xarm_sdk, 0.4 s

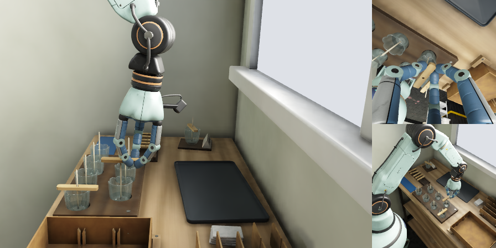R 421 -94 110, -14 0 -99, 2 -100 0, 13, tips 0 -23 147, 9 6 148, -8 5 148. Base. Camera 475 -847 390, 6 96 -26, 100 -5 4
arm.set_servo_cartesian([421.4, -94.0, 110.0, -179.9, 8.2, 1.2])
arm.set_gripper_position(77)
arm.move_thumb(0.0, -23.0, 146.8)
arm.move_index(8.6, 6.2, 148.0)
arm.move_middle(-8.1, 5.3, 147.7)
base.move(0.0, 0.0, 0.0)

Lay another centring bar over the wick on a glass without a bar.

arm.set_servo_cartesian([421.7, -95.4, 88.3, -179.9, 8.2, 1.2])
arm.set_gripper_position(62)
arm.move_thumb(0.0, -21.3, 146.2)
arm.move_index(8.5, 6.1, 147.7)
arm.move_middle(-7.6, 3.8, 147.1)
